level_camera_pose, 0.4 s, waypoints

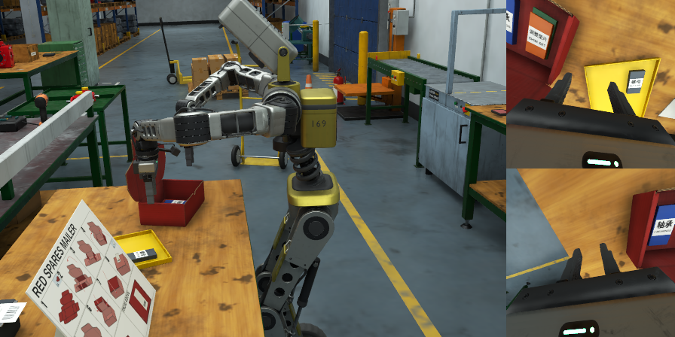R -262 598 1954, 0 100 0, -6 0 -100, 34. L -333 578 1542, 0 100 1, 9 1 -100, 67. Base. Camera 1514, -1 31 95, 100 3 0
R434650739500600500494500400034 L417644636500600501509501400067 B500500500

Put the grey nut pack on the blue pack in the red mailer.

L413651602500600500531500405067
